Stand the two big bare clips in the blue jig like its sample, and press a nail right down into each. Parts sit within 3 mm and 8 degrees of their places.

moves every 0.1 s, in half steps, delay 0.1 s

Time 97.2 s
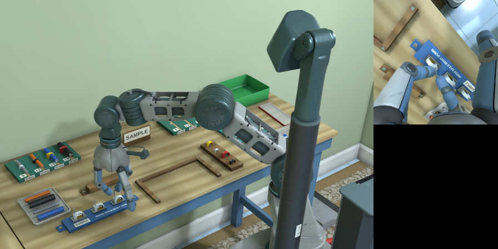C532 R454757575500600500419500442011t500484657i605500651m500514657r394500651e527680566

Ri514500490r488500492
R503496505t500500501i509500493r491500494
R503482505i506500495r493500494
R503476507r495500496
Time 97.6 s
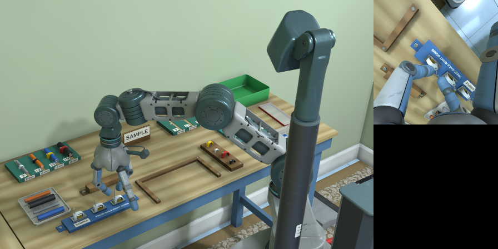C532 R454756575500600500419500442015t500483657i621500641m500517658r380500642e527680566

R502482511i502500498
R502490511r498500498
hold
hold
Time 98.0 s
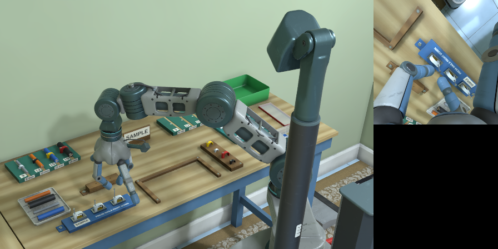C532 R454751577500600500419500442015t500483658i624500639m500517658r376500639e527678566

hold
R500502502500484500500t500506500m500495500
R500502500500466500500
R500502498500450502500t500506500m500495500
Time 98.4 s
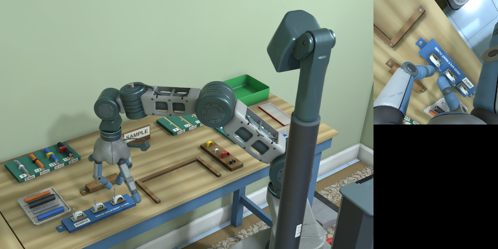C532 R454751576500600500424500435010t500486658i624500638m500515658r376500638e527678566

R500502498500440502500t500506500m500494500
R500502498500434500500t500505500m500495500e480512488
R501504496500432498500m500494500
R501502496500434500500t500505498m500494497
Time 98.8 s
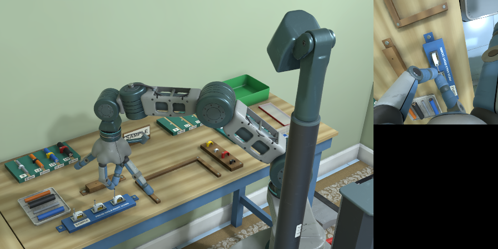C532 R453751575500600500460500408000t500493658i624500638m500510658r376500638e527678566

R499502496500434500500t500506497i496500504m500492496r505500504
R498502498500432500500t500504498m500495497r504500504e478514488
R498502498500432500500t500504498r504500503
R502502498500438500500r504500503
